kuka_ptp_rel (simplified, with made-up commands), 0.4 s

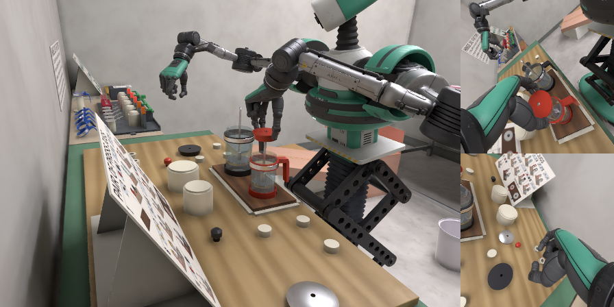R joints 89 74 -65 105 98 -70 -9, 512 -278 225, 0 0 -100, 77 64 0, 14, tips 17 26 106, 17 67 108, 6 43 74, -10 40 66, -22 39 60. L joints 89 63 -66 121 115 -74 -33, 382 116 215, 0 0 -100, 0 100 0, 63, tips 15 -9 124, 24 -86 126, 6 -87 125, -10 -43 56, -22 -42 51. Torso joints 232. Base. Camera 799 831 466, -38 -85 -36, -92 40 1

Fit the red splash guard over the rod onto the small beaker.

R: GRIP(14.6)
L: PTP_REL {A1 -0.68, A2 0.17, A3 -0.31, A4 0.18, A5 -0.55, A6 0.57, A7 -0.38}
L: GRIP(47.7)
